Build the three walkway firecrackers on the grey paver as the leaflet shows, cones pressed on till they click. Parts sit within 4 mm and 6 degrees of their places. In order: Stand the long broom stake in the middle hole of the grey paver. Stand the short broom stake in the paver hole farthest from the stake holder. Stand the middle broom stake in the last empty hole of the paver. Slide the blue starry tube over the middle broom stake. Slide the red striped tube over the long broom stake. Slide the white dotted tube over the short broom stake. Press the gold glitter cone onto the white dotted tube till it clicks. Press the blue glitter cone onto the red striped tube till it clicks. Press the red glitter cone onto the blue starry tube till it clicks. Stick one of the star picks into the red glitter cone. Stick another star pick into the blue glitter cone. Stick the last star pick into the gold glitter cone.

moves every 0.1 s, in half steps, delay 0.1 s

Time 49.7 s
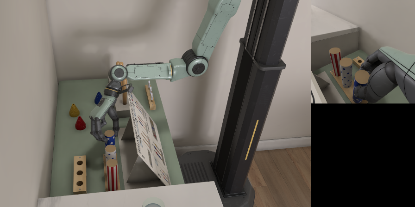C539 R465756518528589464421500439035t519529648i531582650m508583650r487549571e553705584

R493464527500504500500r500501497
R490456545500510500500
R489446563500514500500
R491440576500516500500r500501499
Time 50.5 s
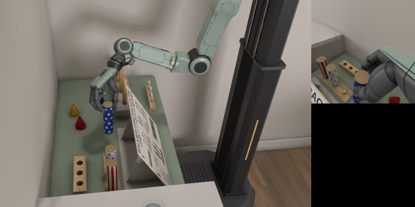C539 R461732543519589458410499457035t519529648i531582650m508583650r487551567e559707591

R505442586500530500500
R511444589500530500500
R517450590500532498500
R520452591500534498500
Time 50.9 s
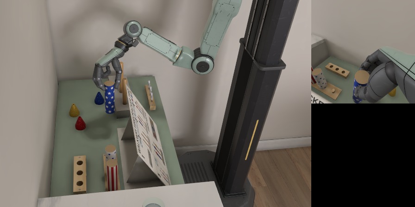C539 R463718565508589454402499482035t519529648i531582650m508583650r487551567e564708593

R526460592502534498500
R530466593502534498500
R534470595500534500500
R534476595500532500500
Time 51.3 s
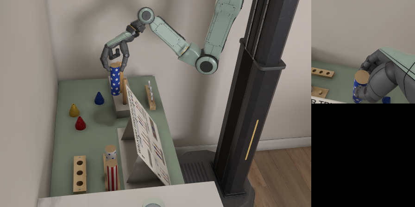C539 R468711583497589454400500506035t519529648i531582650m508583650r487551567e571709594

R533486587500526498500
R528492574500520498500
R519498554502516498500
R514504537502510498500
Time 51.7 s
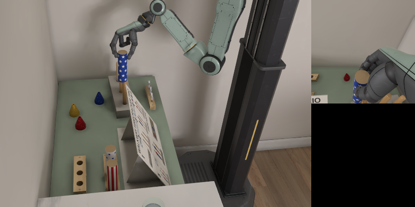C539 R474708602488588455403500526035t519529648i531582650m508583650r487551567e575709594

R507504517
hold
hold
hold
